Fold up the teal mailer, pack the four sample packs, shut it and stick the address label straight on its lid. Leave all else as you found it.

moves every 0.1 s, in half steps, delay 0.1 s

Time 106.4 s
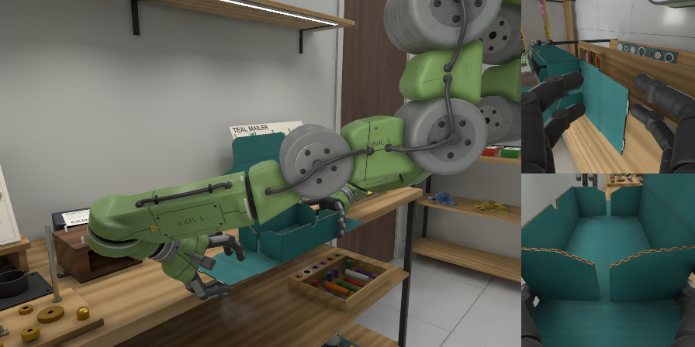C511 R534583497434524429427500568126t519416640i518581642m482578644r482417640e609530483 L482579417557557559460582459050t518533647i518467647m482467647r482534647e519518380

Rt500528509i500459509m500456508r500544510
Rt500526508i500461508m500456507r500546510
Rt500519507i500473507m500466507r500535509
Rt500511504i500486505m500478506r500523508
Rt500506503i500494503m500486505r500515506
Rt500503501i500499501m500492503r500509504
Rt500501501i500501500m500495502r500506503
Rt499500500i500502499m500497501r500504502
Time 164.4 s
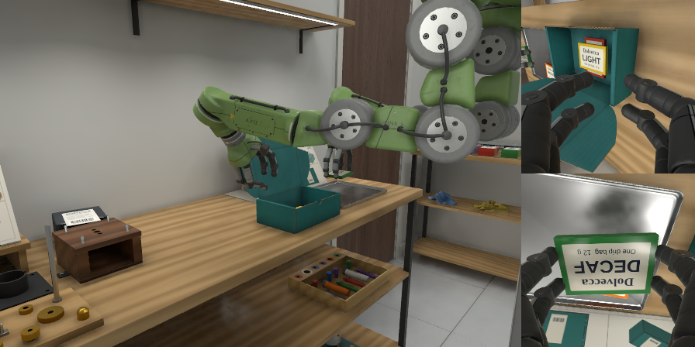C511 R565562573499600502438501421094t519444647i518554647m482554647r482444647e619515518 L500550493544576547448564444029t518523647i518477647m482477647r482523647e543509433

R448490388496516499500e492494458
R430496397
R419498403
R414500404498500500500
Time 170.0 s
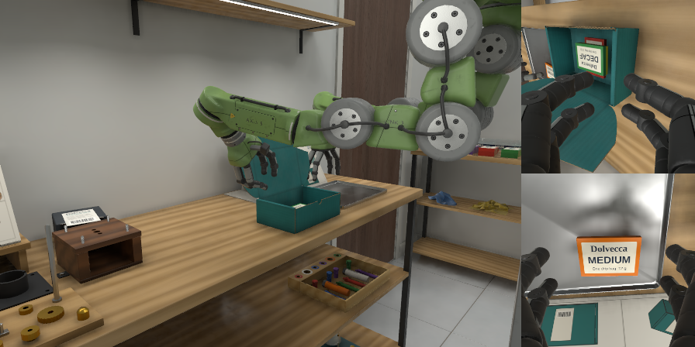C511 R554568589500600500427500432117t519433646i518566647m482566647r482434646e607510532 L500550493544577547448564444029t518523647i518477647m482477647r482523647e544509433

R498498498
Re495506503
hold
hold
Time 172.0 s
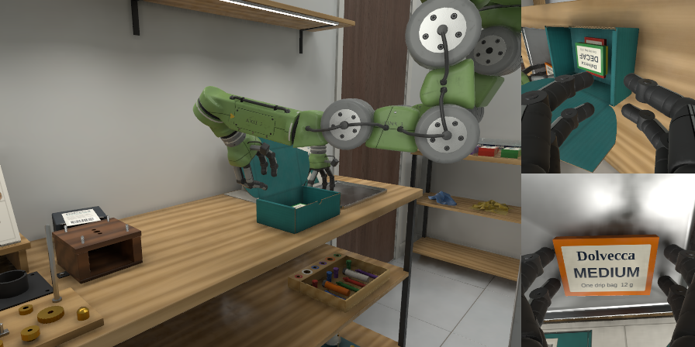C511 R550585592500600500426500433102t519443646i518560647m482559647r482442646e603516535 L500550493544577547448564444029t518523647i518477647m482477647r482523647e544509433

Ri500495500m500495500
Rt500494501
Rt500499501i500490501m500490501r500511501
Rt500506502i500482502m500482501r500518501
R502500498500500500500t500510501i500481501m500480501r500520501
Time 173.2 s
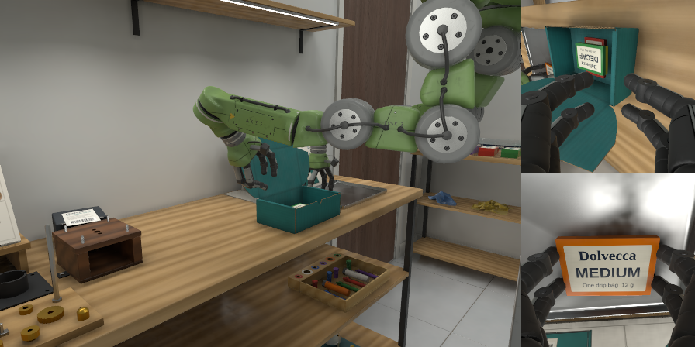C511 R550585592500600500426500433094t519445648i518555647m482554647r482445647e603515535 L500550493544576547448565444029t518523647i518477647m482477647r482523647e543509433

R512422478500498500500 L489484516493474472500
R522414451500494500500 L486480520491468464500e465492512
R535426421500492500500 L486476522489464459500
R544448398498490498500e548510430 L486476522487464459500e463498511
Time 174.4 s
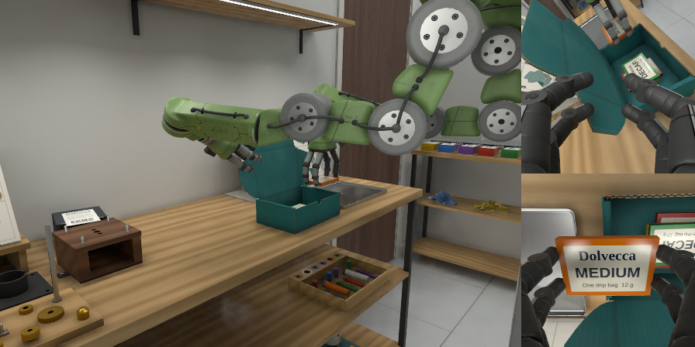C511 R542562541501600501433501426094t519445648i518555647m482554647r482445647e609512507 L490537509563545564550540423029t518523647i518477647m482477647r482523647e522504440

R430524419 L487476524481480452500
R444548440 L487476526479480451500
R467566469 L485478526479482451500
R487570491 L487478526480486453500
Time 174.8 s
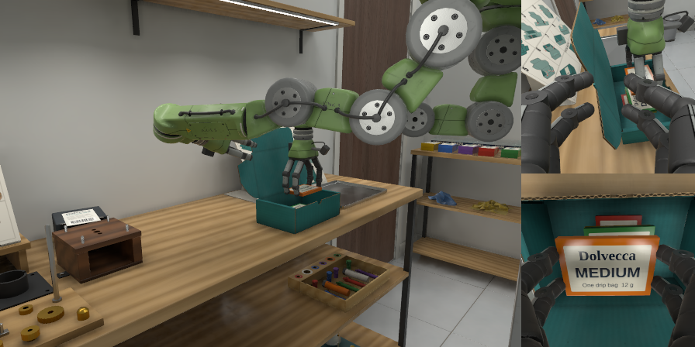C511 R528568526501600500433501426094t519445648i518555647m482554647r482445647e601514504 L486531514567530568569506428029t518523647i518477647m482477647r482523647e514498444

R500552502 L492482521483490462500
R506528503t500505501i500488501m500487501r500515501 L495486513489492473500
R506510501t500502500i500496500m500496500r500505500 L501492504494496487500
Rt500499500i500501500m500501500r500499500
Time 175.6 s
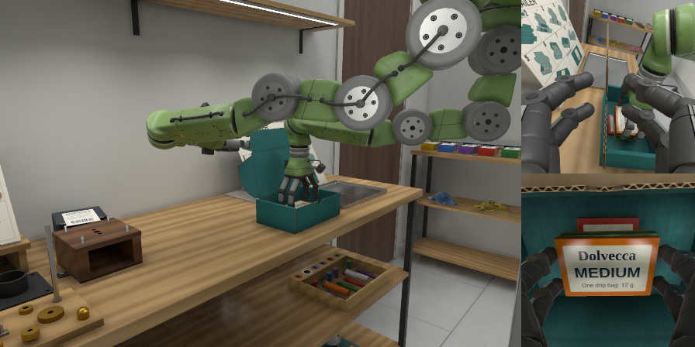C511 R527578526500600500433500426100t519442648i518557647m482557647r482442646e601517504 L484528518569520569572480434029t518523647i518477647m482477647r482523647e510496446

Rt500496499
Ri500504500r500497500
hold
hold
hold
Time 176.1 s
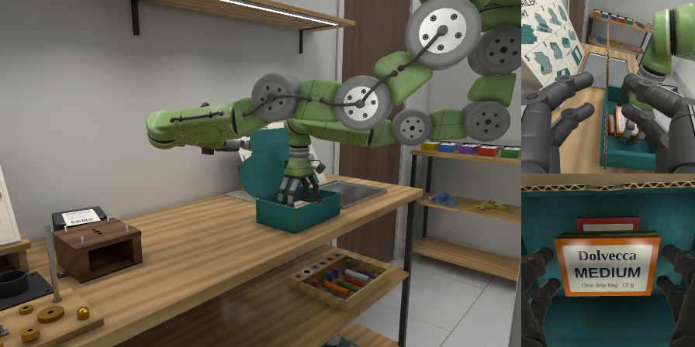C511 R527578526500600500433500426109t519438647i518562647m482562647r482438647e601517504 L484528518569520569572480434029t518523647i518477647m482477647r482523647e510496446

hold
hold
R504498501 L506496501
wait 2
R504498501
hold
Rt500498500i500502500m500502500r500498500 L506498501
Rt500495500i500505500m500505500r500496500 L513498509e507514503
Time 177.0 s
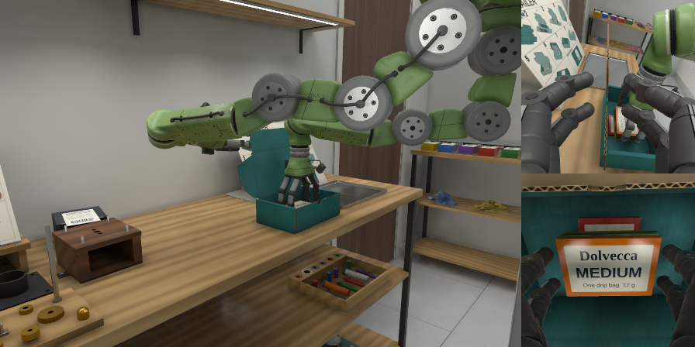C511 R527578526500600500433500426111t519436647i518563647m482563647r482436647e601517504 L484528519569520569572480434029t518523647i518477647m482477647r482523647e510496446

R504498499502500502500r500496500e496500501 L521498518e515528505
R504504499507500507500e500498500 L531498530e524540511
R505510497515500517500e509498496 L538496538500498498500t500497500i500504499m500503500r500497500e528546513
R509518494525500529500 L536498533t500495500i500506499m500505500r500495500
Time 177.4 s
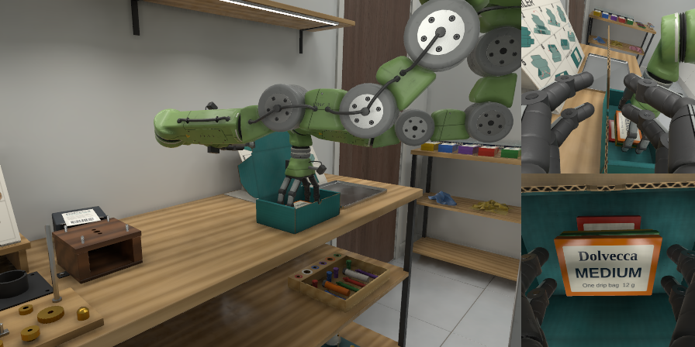C511 R527579526496600505433501426119t519433647i518567647m482567647r482433646e605517502 L489528524569520570572479434028t518522647i518478647m482478647r482523647e516504448

R512522492532500537500 L528498524t500495500i500506500m500505500
R511524494529498532500 L516498511t500495500i500505500m500505500r500495500
R505522497520498522500 Lt500495500i500505500m500505500r500495500
R502518498510500512500 L500500500500500500500t500495500i500505500m500505500r500495500
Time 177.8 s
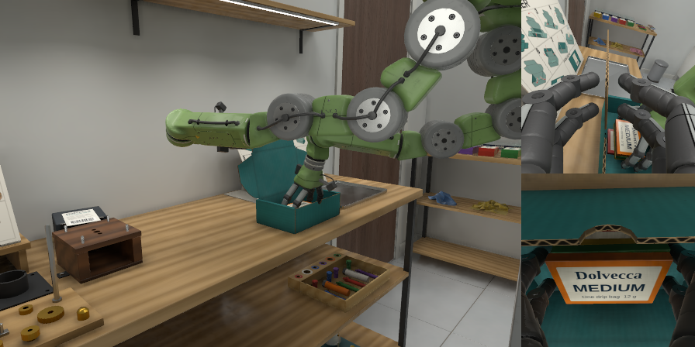C511 R528584526475594523433501425119t519433647i518567647m482567647r482433647e620526496 L493528527569520570573479434015t518516647i518485647m482484647r482517647e518506449

R500514500 L500500500t500495500i500505500m500505500r500495500
Ri500499500 Lt500495500i500505500m500505500r500495500
Rt499502500 Lt500495500i500505500m500505500r500495500
Lt500495500i500505500m500506500r500495500
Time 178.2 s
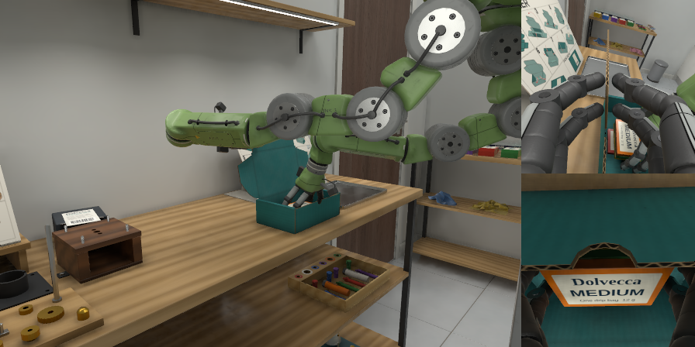C511 R528584526472593525433500426121t519431646i518568646m482567647r482433647e621527496 L492528527569520570573479434003t518509647i518490647m482489647r482511647e518506449

Ri500498500 L502498500502500502500t500495500i500505500m500506500r500495500
Rt500503501i500498501 L505498497507500507500t500499500i500501500m500501500r500495500
L509498494513500515500t500493497i500510496m500510496r500492497
Rt500504502 L516498489524500525500t500481489i500528483m500527483r500474484
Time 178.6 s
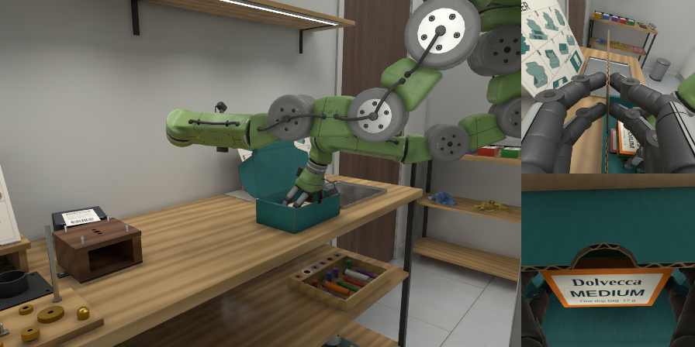C511 R528584526472593525433500426121t518431646i518568646m482567647r482433647e621527496 L493528527568520571574486434000t518507647i518491648m482492647r482508647e519508448

Ri500497501 L521498486532500535500t500471480i500542468m500540469r500461470
Rt500504502 L522498482535500539500t500469477i500545462m500542465r500457464
Rt500504501e502536498 L520500481537500542500t500470479i500545463m500541467r500458465
Rt500505501i500496501e502538500 L520504481537502542500t500471480e519522487
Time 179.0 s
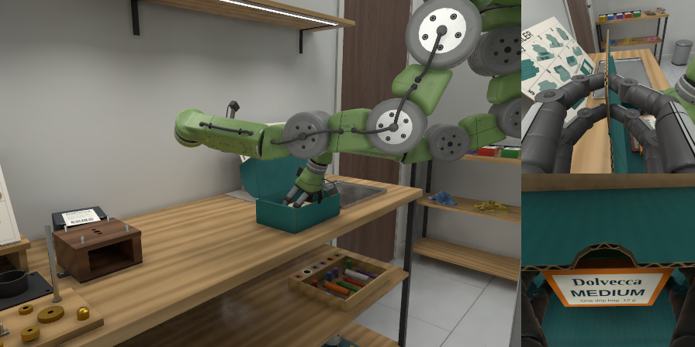C511 R528584526473593525433500426121t518432647i518568646m482567647r482433647e620528496 L497528523562520576573523435000t518504645i518492646m482495645r482507646e528518442

R504512499 L520506479537502542500i500544465m500540468r500458466
Rt501505501 L522508480537500542500
Ri500495502 L522510482538500544500
L519514483539502542500
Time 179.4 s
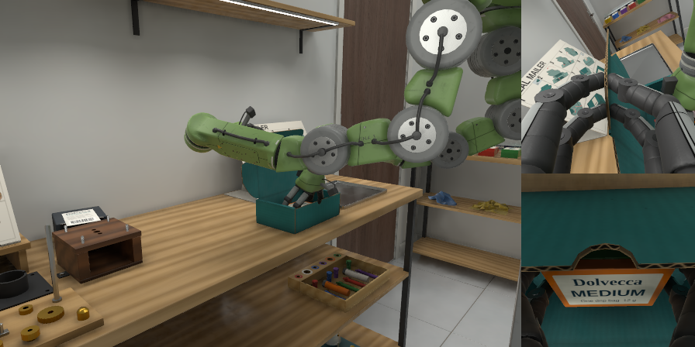C511 R528584526472593525433500426121t518432646i518568646m482567647r482433647e620531496 L502529519555516582558563449000t518504645i518492647m482495645r482507646e536525437

L518516483539502542500
Ri500494502 L517516485537502542500
Rt501506501 L515518485536500544500
L515520487536500544500
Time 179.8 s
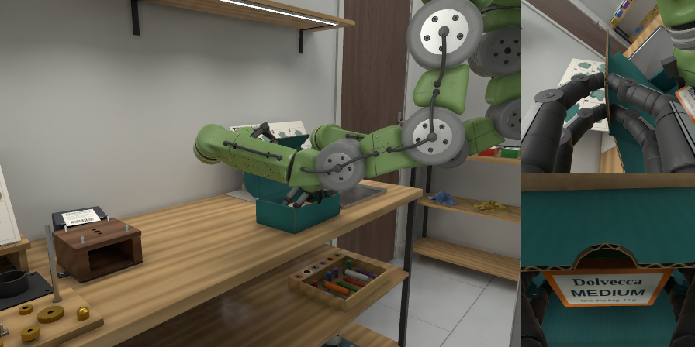C511 R528584526472593525433500426120t518432646i518568646m482567647r482433647e620531496 L505531516552510585538586467000t518504645i518492647m482495645r482507646e543531433

Rt501506502 L515520487537500542500
Rt501506502i500493502 L512522488537500542500
L510522490537500542500t500472481i500545464r500457465
Rt501507502 L510522492537500542500
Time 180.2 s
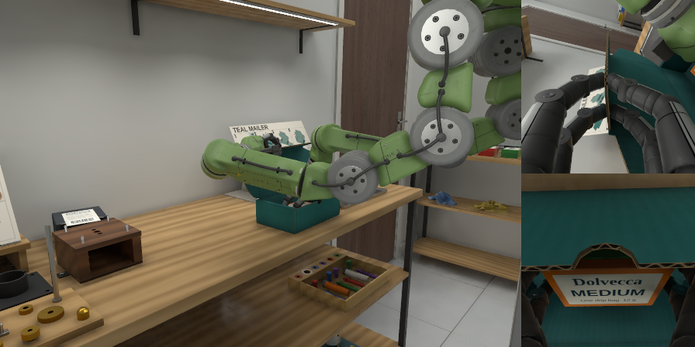C511 R528584526472593525433500426120t518432647i518568646m482567647r482433647e620531496 L507535514550502586509599492000t518504645i518492646m482495645r482507646e547537431

Ri500492502 L507522493535500539500
L505518495527500532500
L503512496518500522500t500478486i500536475m500533478r500465476
L500504498503500507500t500492496i500514494m500512494r500487494
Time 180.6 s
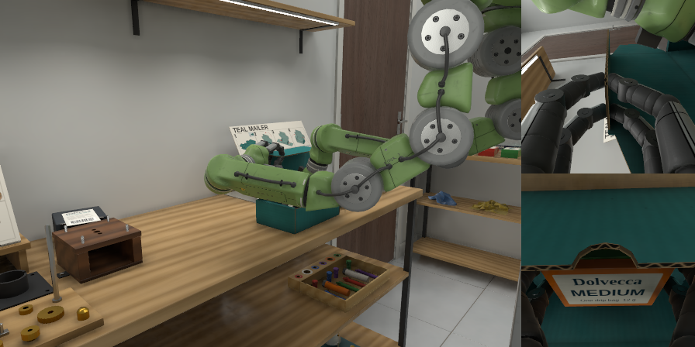C511 R528584526472593525433500426120t518432647i518568646m482567647r482433647e620531496 L509538513551495586486598513000t518504645i518492647m482495646r482507646e548539430

Ri500491502 L498498502490500490500t500501500i500500501m500499500r500500501
Rt501508501 L497490504478500477500t500501500i500499500r500501500
L495484505470500468500t500502499i500499499m500499499r500502499
L495482507466500463500t500502500i500499499m500500499r500502499
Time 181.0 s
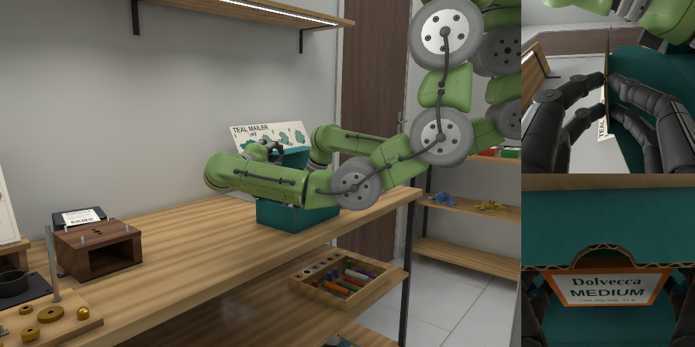C511 R527584526472593525433500426118t519433646i518568646m482567647r482433647e620531496 L508536513550500586501600499002t518506645i518489648m482491647r482509646e548538431

L494482509467500461500t500506500i500496499m500496499r500506500
Ri500491502 L492484509468500465500t500512501i500491499m500488500r500511501
L492484511471500468500t500514501i500487499m500483500r500512501
Rt501506502 L490486510473500470500i500489498m500489500r500509500
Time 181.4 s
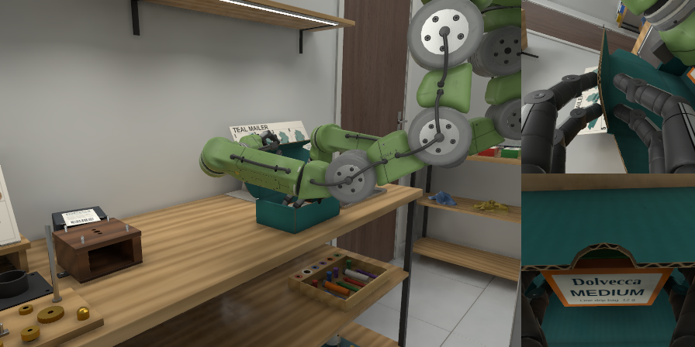C511 R527584526472593525433500426118t519434646i518568646m482567647r482433647e620531496 L506533515551507585527593476022t518518646i518479647m482482646r482518647e545534432

R506508501 L490488510475500473500i500492499m500495501
R506490501 L492486511475500473500i500499500
R504466499 L492488509477500473500t500501500i500503501
R502428498t500499500i500498501 L495488507481500480500m500501500
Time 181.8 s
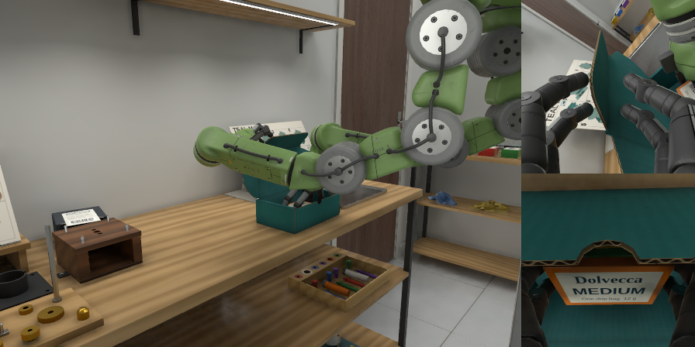C511 R528581526473593525433500426105t519439648i518560648m482567647r482433647e620530496 L503531517554512584545580460032t518523646i518474646m482476647r482523646e541530435

R504408499t499495499i500505499 L499492504488500488500
R504434499t499495499i500507499 L502494500493498495500
R502474498t499496499
Ri500503499 L502498500500500500500
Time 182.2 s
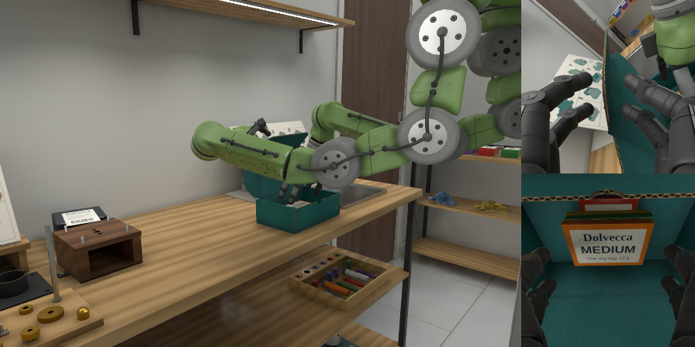C511 R528568525473593525433500426116t518434647i518566647m482567647r482433647e620526496 L503530518554514583550574455030t518523646i518477647m482477647r482523646e540529435

hold
L502500500
hold
hold
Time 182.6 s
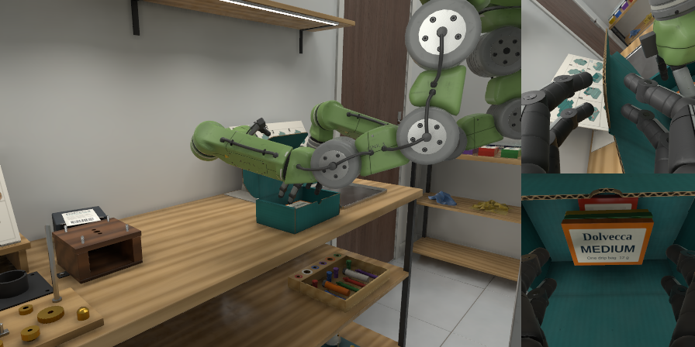C511 R528569526473593525433500426118t518433647i518567647m482567647r482433647e619526496 L503530518554514583550574455030t518523646i518477647m482477647r482523646e539529435

L502498498
L502500498
hold
hold
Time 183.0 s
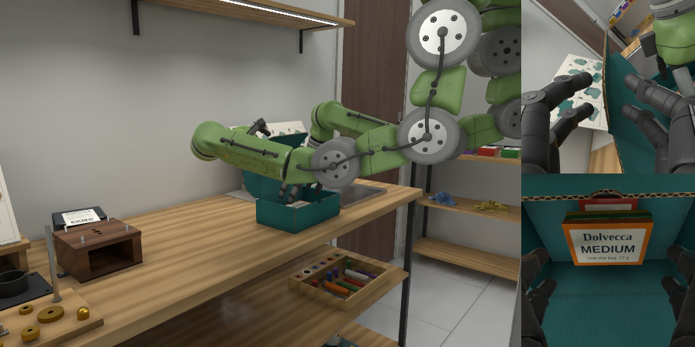C511 R528568526473593525433500426118t518433647i518567647m482567647r482433647e619526496 L503530518554514583550574455030t518523646i518477647m482477647r482523646e539529435

hold
R518462514t500503500i500497500m500498500r500503500 L489498484t500502500i500498500m500498500r500503500
R535430531t500509500i500492500m500492500r500509500 L473498468
R555436551t500512500i500488500m500488500r500512500 L462496456500502512500t500502500
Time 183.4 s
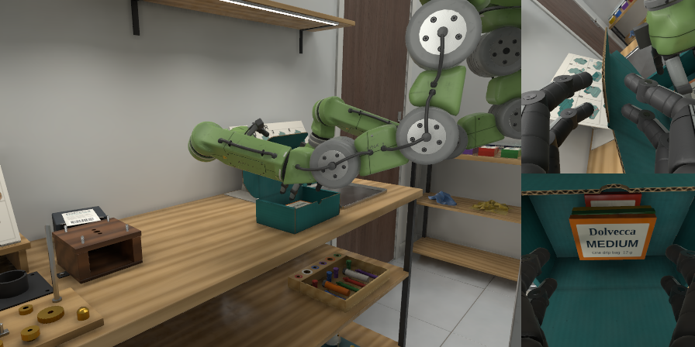C511 R531561529473593525433500426111t518437647i518563647m482564647r482437647e621524496 L500530515554514583550574455033t518524646i518475647m482476647r482524646e538528434

R573460567i500489500m500489500r500512500 L458496455503506529500
R579470576498492498500t500506500i500488500m500489500r500512500 L469498472507512546500
R574472579497480495500t500504500i500488500m500489500r500512500 L485500491511516559500
R557470572495464493500t500505500i500488500m500489500r500512500 L494500499512518565500
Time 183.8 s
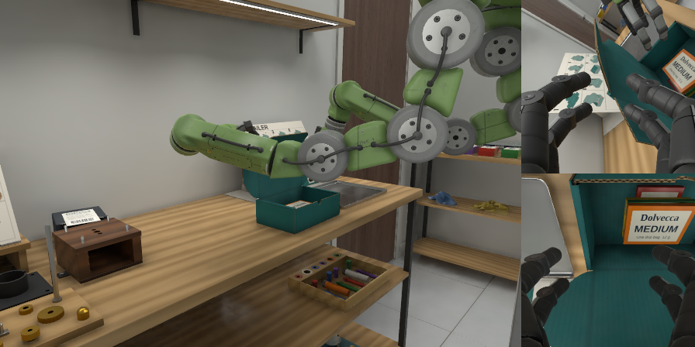C511 R546554543472593522438500421086t518447647i518549647m482550647r482452647e629523499 L493531508554526580522588457035t518525646i518475647m482475647r482525647e531525434

R539468562493452493500t500506500i500488500m500489500r500512500 L496500499512520565500
R523468551493444495500t500508500i500488500m500488500r500512500 L494498499512524563500
R514470541493442497500t500509500i500488500m500488500r500512500 L492500498513526561500
R511472539494442501500t500509500i500488500m500488500r500512500 L492500498511530561500
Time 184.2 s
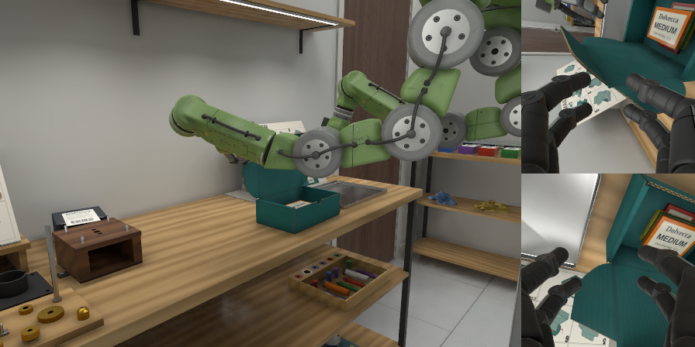C511 R552547555470595503479496402060t518457647i518533647m482535647r482467647e626518507 L490532508551545574466589469035t518525646i518475647m482475647r482526647e529523436

R511472539493442503500t500509500i500495500m500489500r500505500 L494500499511532559500
R511474537493442505500t500512500i500495500m500495500r500505500 L494498499511534557500
R509472536493442507500t500512500i500497500m500496500r500503500 L496500499509536557500
R509472536494444509500t500504499i500493499m500493499r500507499 L494500499508538556500
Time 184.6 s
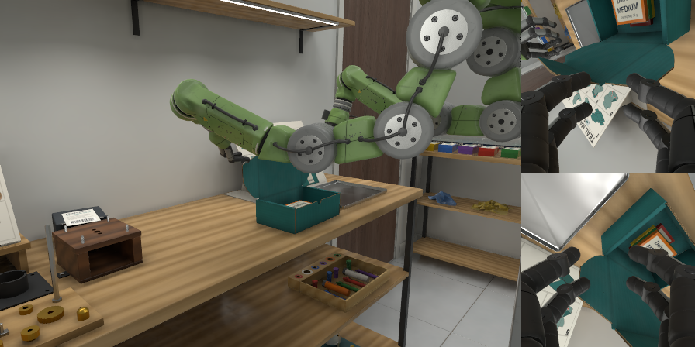C511 R553542562469594486517491402042t518469647i518527647m482528647r482473647e621511517 L489532508547558566431571487035t518525646i518475647m482475647r482526646e527521439

R509472536493444513500t500513496i500478493m500478493r500522493e479470555 L494500499508540554500
R509474536493446515500t500503499i500497499m500497499r500502499e487488534 L494500499506544552500e495472517
R503474535495446517500t500511498i500490497m500490497r500510497 L494500499505546550500
R478476528495454515500t500497502i500511503m500511503r500488503 L494498499505548548500
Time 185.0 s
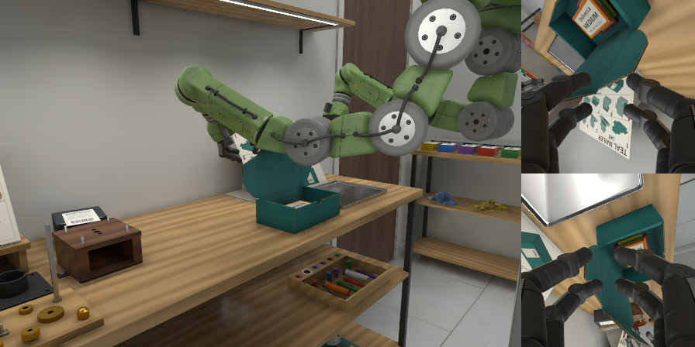C511 R554536569468590469555491417023t518477645i518516644m482516644r482483644e618504529 L487533507541572556409539516035t518525646i518475647m482475647r482526647e526516442

R452482517495464513500 L496502499503550547500
R442488503498480508500r500490503 L494500497502550545500
R448494494m500505501 L494500497502550541500
R471498492 L495498495502542533500
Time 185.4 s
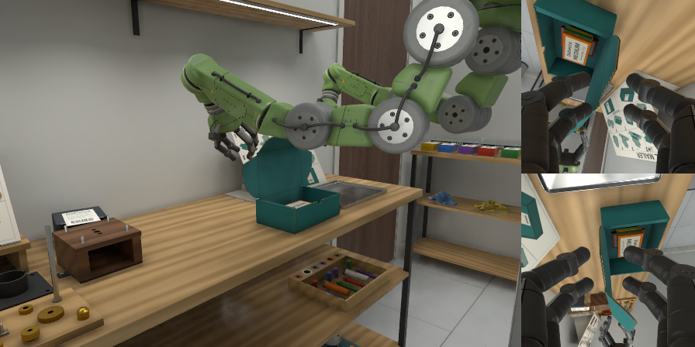C511 R544534572470587461570492429034t518475647i518524646m482524646r482475647e609500537 L485534507534583544414509550035t518525646i518475647m482475647r482526647e527509445

R491498492 L499498496500530522500
L502498498500516512500
hold
hold
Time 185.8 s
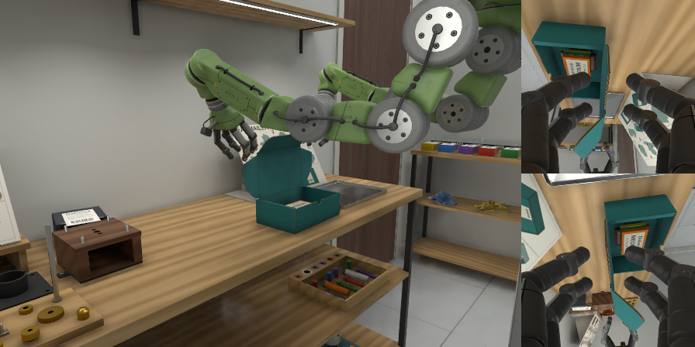C511 R542534571469587462569493428034t518474647i518525646m482525646r482474647e609500537 L484534507531587539422500562035t518525646i518475647m482475647r482526647e528508447

Re500482500 Le498504502
hold
hold
hold
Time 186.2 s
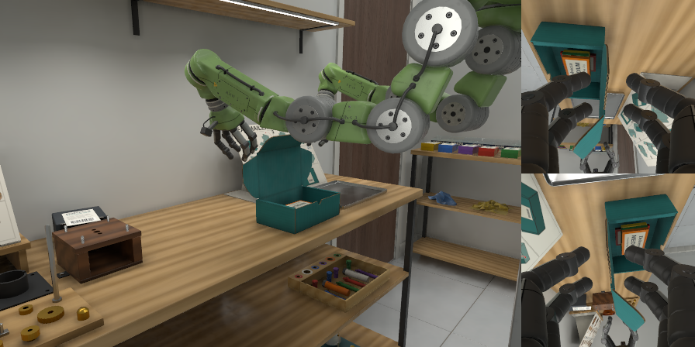C511 R542534571469587462569493428034t518474647i518525646m482525646r482474647e609498536 L484534507531587539421500562035t518525646i518475647m482475647r482526646e528508447

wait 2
R499506496
R496512491500498502500 L502500498
R493524484502498502500 L506508501
R490534480504498503500 L511522506498502498500e501508504
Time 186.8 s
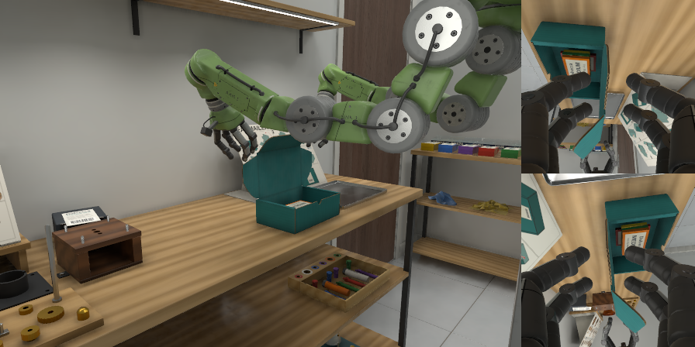C511 R541536570469587461570494429034t518474647i518525646m482525646r482474647e609501535 L484535507531587539421500562035t518525646i518475647m482475647r482526646e528508447

R488540475503498505500 L518538512498504498500e507508507
R488538475501496504500 L521548516498504498500e513510509
R491528482 L518542514498504498500
R494516489502498502500t500503500i500498500m500497500r500503500 L513528509t500497500i500503500m500503500r500497500
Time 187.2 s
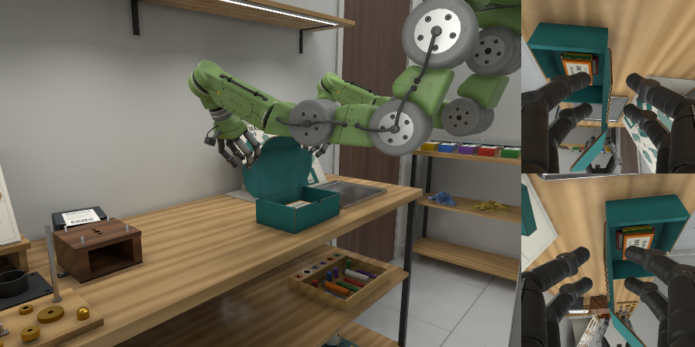C511 R538545565467587462571496430034t518474647i518525646m482525646r482474647e609508533 L488544510534586537423503564035t518525646i518475647m482475647r482526646e530510448

R499510494t500505500i500496500m500495500r500505500 L507514503t500495500i500505500m500506500r500495500
Rt500505500r500505500 L506504501500500500500i500505500
Rt500505500i500496500m500495500r500505500 Lt500495500i500505500m500506500r500495500
Rt500505500i500496500m500495500r500505500 Lt500495500i500505500m500506500r500495500
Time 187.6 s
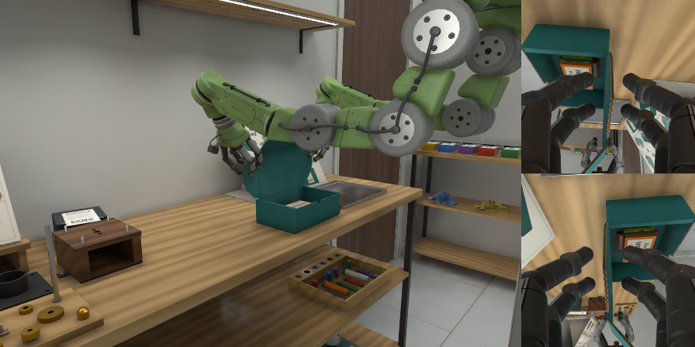C511 R538546565467587463572497430025t518480647i518521646m482521646r482479647e609509532 L489546511535586537424503565024t518520646i518480647m482481647r482521646e531512448

Rt500505500i500496500m500495500r500505500 Lt500495500i500505500m500506500r500495500
Rt500505500i500496500m500495500r500506500 Lt500495500i500505500m500506500r500495500
Rt500505500i500496501m500495500r500506500 Lt500495500i500505500m500506500r500495500
Rt500505500i500496501m500495500r500506500 Lt500495500i500505500m500506500r500495500
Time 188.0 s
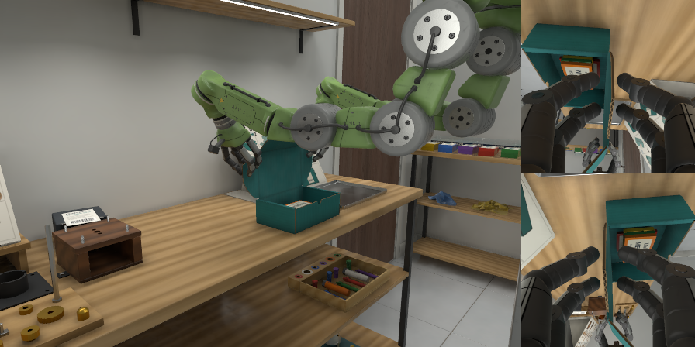C511 R538546565467587462572497430015t518486647i518517646m482515647r482485647e609509532 L489546511534586537424503565014t518514646i518485647m482487647r482516647e531512448

Rt500505500i500495500m500495500r500506500 Lt500495500i500505500m500506500r500495500
Rt500505500i500494500m500495500r500506500 Lt500495500i500505500m500506500r500495500
Rt500505500i500494500m500495500r500506500 Lt500495500i500505500m500505500r500495500
Rt500505500i500495500m500495500r500505500 Lt500501500i500505500m500501499r500495500
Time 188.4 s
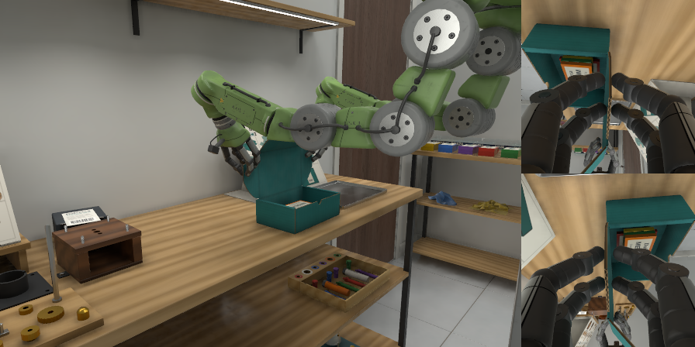C511 R538546565467587463572497430004t518491647i518511647m482510647r482491647e609509532 L489546511534586537424503565003t518509647i518490647m482492648r482510647e531512448

Rt500501500i500494500m500499500r500501500 Li500505500r500495500
Rt500507496i500490495m500490495r500511494 Lt500487493i500517491m500520489r500483491
Rt500519488i500472483m500472483r500528482 Lt500474486i500532478m500536477r500467478
Rt500530479i500460469m500459469r500541468 Lt500466478i500542465m500546463r500457464
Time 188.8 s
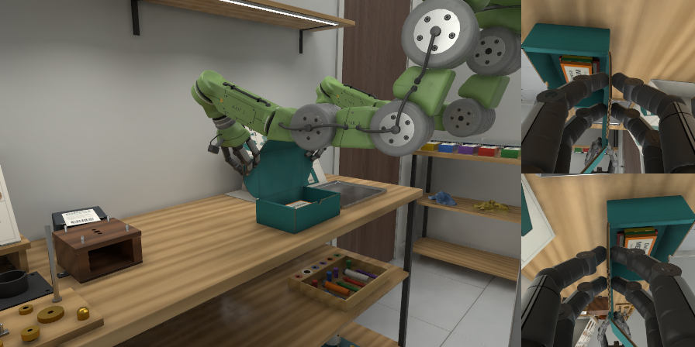C511 R538546565467587462572497430000t518493647i518508647m482508647r482494647e609509532 L489546511535586537424503565000t518508646i518494646m482493647r482507647e531512448

Rt500531478i500458466m500457466r500543465 Li500541466r500458466
Lt500469479m500544464
Rr500542466 L501498496
R504498499500502500500t500530479 L503498496500498500500
R505498495500512498500 L505498495500488502500
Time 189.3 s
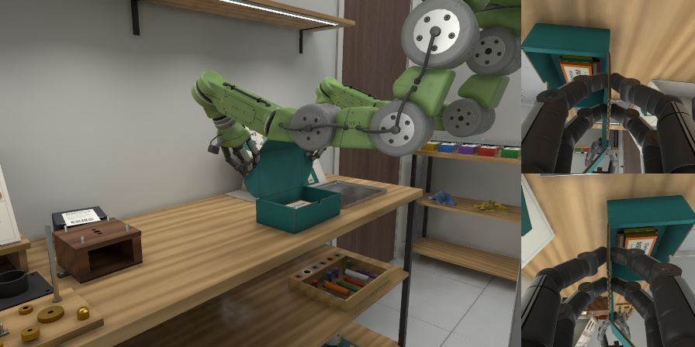C511 R538546565467587462572497430000t518495645i518507646m482507646r482495646e609509532 L489546511535586537424503565000t518507646i518495646m482495646r482507646e531512448

R508496491502524498500 L510498492498476502500
R513496484502540500500 L516496489498462502500
R516496479502552500500 L523496486500450502500
R515498476502556500500 L525498488500442502500
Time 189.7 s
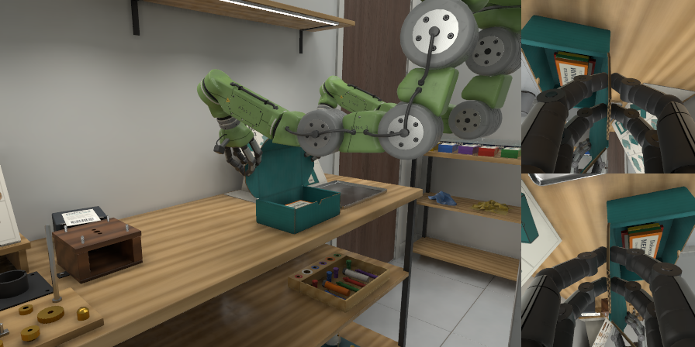C511 R539546562459587474550498413000t518495645i518507646m482507646r482495646e615515524 L491546509522587543409502542000t518507646i518495646m482495646r482507646e539518443

R511498476502558500500 L526498491500440502500
R509500475502558500500 L525500495502440500500
R507500475502558500500 L525500497502442500500
R503500474502560502500 L526500501502442502500
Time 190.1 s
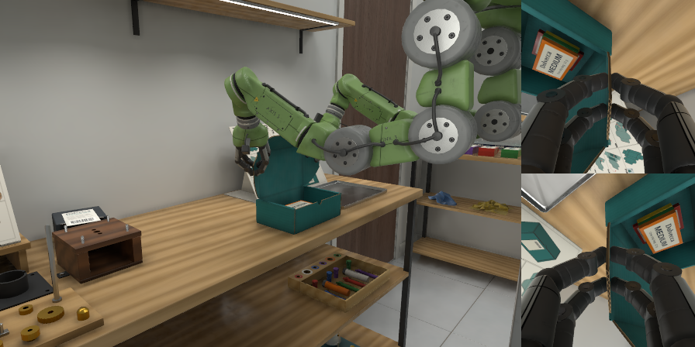C511 R541546559452588492515499401000t518495645i518507646m482507646r482495646e623522512 L495546508503587549400501505000t518507646i518495646m482494646r482506646e552526437

R501500474502560502500 L528500503502442502500
R501500474501558504500 L528500503504442501500
R499500473501558504500 L528500505504442501500
R495502473501558504500 L525502507504440503500
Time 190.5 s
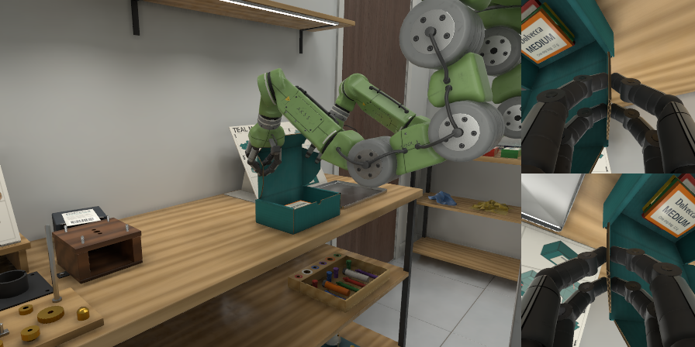C511 R541546554452587515471501404000t518495645i518507646m482507646r482495646e628525503 L500546509481587546407500463000t518507646i518495646m482494646r482506646e562530434

R493502474501558504500 L523502508504442503500
R495504475504556509500 L525504507509446506500
R499508471509550516500 L528508503516450511500
R517520467519532528500 L535520488526468521500
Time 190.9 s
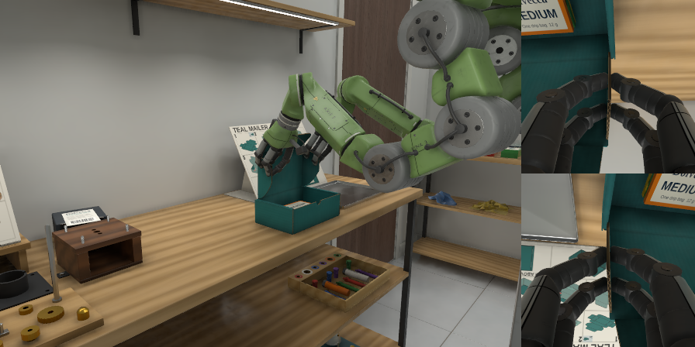C511 R540547550459584536435501424000t518495645i518507646m482507646r482495646e630527497 L504547510460584538430500428000t518507646i518495646m482495646r482507646e570533431

R529528465529512538500 L537528475534486533500
R535532468533502539500 L537532468536498537500
R531534475532500535500t500524486i500467478m500466477r500533478 L530532473532502537500
R526536483531496530500t500508496i500487494m500487494r500513494 L521534477528504534500
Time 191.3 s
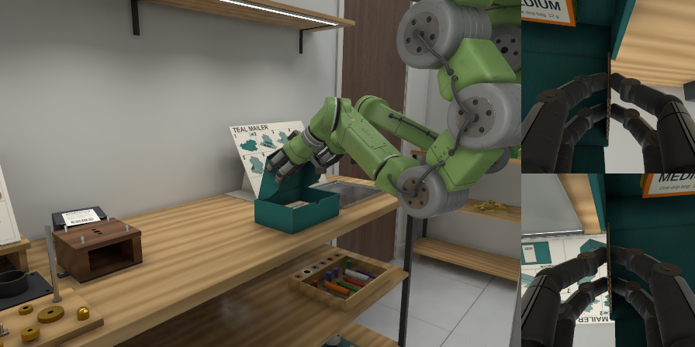C511 R545551543445562556428497431000t518495645i518507646m482507646r482495646e653537489 L511552506440562550438503422000t518507646i518495646m482495646r482507646e584542409

R521538486531494528500t500499500i500500501m500500501r500499500 L516536481524506533500
R518532489526492523500t500499500i500501500m500501500r500499500 L513530486519506528500
R514526490517494516500t500499499i500502499m500501499r500498499 L510520490514506521500
R507516495509496508500t500499499i500502499m500501499r500499499 L505510495508504512500
